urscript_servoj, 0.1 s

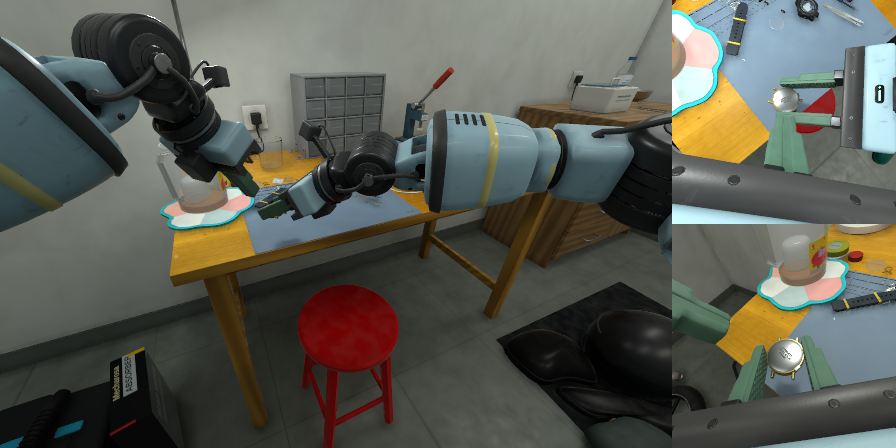R joints -28 139 71 94 -88 24 14, 730 -109 814, 62 60 -50, 69 -72 0, 38. L joints 141 2 -68 58 -99 80 6, 703 -71 869, 35 -42 -84, -77 -64 -1, 0. Torso joints 139. Camera 286 -36 1045, 78 -35 -52, -41 -91 0
servoj([-0.4883, 2.4295, 1.2450, 1.6333, -1.5354, 0.4232, 0.2406]) # right
rq_move(167) # right
servoj([2.4583, 0.0363, -1.1834, 1.0200, -1.7273, 1.4047, 0.1053]) # left
rq_move(255) # left
set_torso([0.139])

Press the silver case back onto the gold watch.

servoj([-0.4924, 2.4513, 1.2554, 1.6196, -1.5013, 0.4259, 0.2071]) # right
rq_move(254) # right
servoj([2.4595, 0.0287, -1.1886, 1.0066, -1.7341, 1.4009, 0.1081]) # left
rq_move(254) # left
